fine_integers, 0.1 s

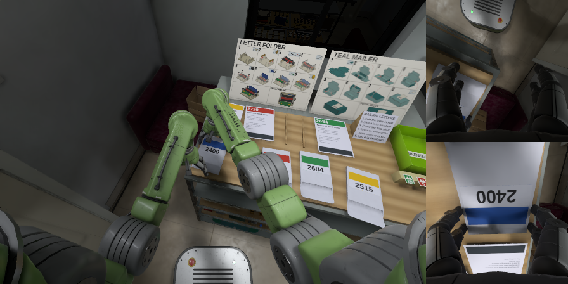R 581 -9 31, 0 0 -100, 31 95 0, 115, tips 19 -66 147, 18 65 147, -18 65 147, -18 -66 147. L 415 103 68, -10 7 -99, -21 97 9, 126, tips 18 74 147, 18 -74 147, -18 -73 147, -18 74 147. Base. Head 0 55. Camera 105 1 717, 57 0 -82, 0 -100 0
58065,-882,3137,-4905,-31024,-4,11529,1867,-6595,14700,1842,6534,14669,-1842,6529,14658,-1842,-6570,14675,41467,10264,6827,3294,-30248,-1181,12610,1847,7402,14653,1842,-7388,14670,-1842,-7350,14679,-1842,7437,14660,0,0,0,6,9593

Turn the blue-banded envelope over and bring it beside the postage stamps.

58063,-945,3064,-4901,-31013,-32,10042,1867,-5699,14842,1842,5139,14903,-1842,4829,14954,-1842,-4864,14976,42743,10822,7268,2820,-30078,-298,12610,1846,7374,14623,1842,-7340,14639,-1842,-7363,14668,-1842,7347,14674,-5,5,2,-2,9594
